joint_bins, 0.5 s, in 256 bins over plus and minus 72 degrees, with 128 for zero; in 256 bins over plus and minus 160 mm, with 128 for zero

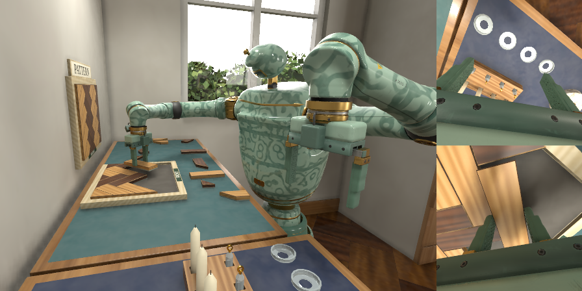R joints 96 54 -81 93 -132 114 65, 554 -323 67, -1 0 -100, -90 -43 1, 49. L joints 120 73 -86 94 152 -142 78, 482 456 213, -1 0 -100, 0 100 0, 110. Torso joints 212. Base. Camera 864 680 378, -57 -79 -23, -82 58 3

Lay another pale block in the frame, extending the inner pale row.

127 127 128 128 128 127 129 90 128 128 128 128 128 128 128 255 128 128 128 128
